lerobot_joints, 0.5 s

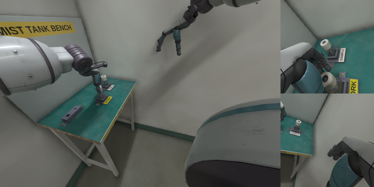R joints 59 138 -38 107 -35 39 158, 517 -658 1105, 0 0 -100, 100 0 0, 119, tips 21 -14 152, 30 130 154, 6 130 155. L joints 137 6 -100 88 70 -60 61, 774 -269 908, -1 -1 -100, -87 49 0, 49, tips 22 -23 153, 34 -93 155, 9 -93 154. Torso joints 288. Base. Camera 233 -65 1251, 52 -60 -61, -75 -66 0
{"right_j1.pos": 58.6, "right_j2.pos": 138.4, "right_j3.pos": -37.8, "right_j4.pos": 107.3, "right_j5.pos": -34.8, "right_j6.pos": 39.1, "right_j7.pos": 157.6, "right_grip.pos": 100, "right_thumb_x.pos": 21.3, "right_thumb_y.pos": -13.6, "right_thumb_z.pos": 151.9, "right_index_x.pos": 30.0, "right_index_y.pos": 129.6, "right_index_z.pos": 153.6, "right_middle_x.pos": 5.7, "right_middle_y.pos": 130.2, "right_middle_z.pos": 154.5, "left_j1.pos": 137.5, "left_j2.pos": 6.5, "left_j3.pos": -100.3, "left_j4.pos": 87.6, "left_j5.pos": 70.4, "left_j6.pos": -59.9, "left_j7.pos": 61.0, "left_grip.pos": 41, "left_thumb_x.pos": 21.8, "left_thumb_y.pos": -23.1, "left_thumb_z.pos": 153.1, "left_index_x.pos": 33.8, "left_index_y.pos": -93.0, "left_index_z.pos": 154.5, "left_middle_x.pos": 8.7, "left_middle_y.pos": -92.5, "left_middle_z.pos": 154.5, "t1.pos": 288.4, "forward.pos": 0.0, "left.pos": 0.0, "turn_left.pos": 0.0}

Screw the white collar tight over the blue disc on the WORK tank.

{"right_j1.pos": 58.5, "right_j2.pos": 138.4, "right_j3.pos": -37.6, "right_j4.pos": 107.3, "right_j5.pos": -34.9, "right_j6.pos": 39.0, "right_j7.pos": 157.8, "right_grip.pos": 100, "right_thumb_x.pos": 21.2, "right_thumb_y.pos": -13.5, "right_thumb_z.pos": 151.9, "right_index_x.pos": 30.0, "right_index_y.pos": 129.5, "right_index_z.pos": 153.6, "right_middle_x.pos": 5.7, "right_middle_y.pos": 130.2, "right_middle_z.pos": 154.5, "left_j1.pos": 133.7, "left_j2.pos": -5.9, "left_j3.pos": -95.5, "left_j4.pos": 76.6, "left_j5.pos": 64.2, "left_j6.pos": -97.8, "left_j7.pos": 108.0, "left_grip.pos": 42, "left_thumb_x.pos": 21.9, "left_thumb_y.pos": -22.3, "left_thumb_z.pos": 153.1, "left_index_x.pos": 33.8, "left_index_y.pos": -93.0, "left_index_z.pos": 154.5, "left_middle_x.pos": 8.7, "left_middle_y.pos": -92.4, "left_middle_z.pos": 154.5, "t1.pos": 288.5, "forward.pos": 0.1, "left.pos": 0.0, "turn_left.pos": 0.0}
